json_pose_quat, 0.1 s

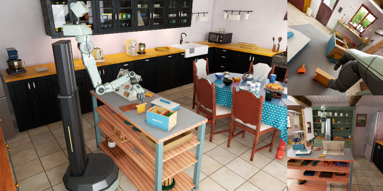R 541 90 132, 2 -3 -100, 53 -85 4, 22, tips 20 27 149, 20 85 150, 8 52 90, -13 48 79. Base. Camera 554 -1878 1007, 1 92 -39, 100 -1 -1
{"arm": {"position": [0.541, 0.090, 0.132], "rotation": [0.017, 0.961, 0.277, 0.005], "gripper": 0.022, "thumb": [0.020, 0.027, 0.149], "index": [0.020, 0.085, 0.150], "middle": [0.008, 0.052, 0.090], "ring": [-0.013, 0.048, 0.079]}, "base": [0.000, 0.000, 0.000]}

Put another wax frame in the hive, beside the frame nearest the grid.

{"arm": {"position": [0.541, 0.090, 0.123], "rotation": [0.017, 0.959, 0.281, 0.006], "gripper": 0.017, "thumb": [0.020, 0.031, 0.149], "index": [0.020, 0.081, 0.150], "ring": [-0.013, 0.048, 0.080]}}
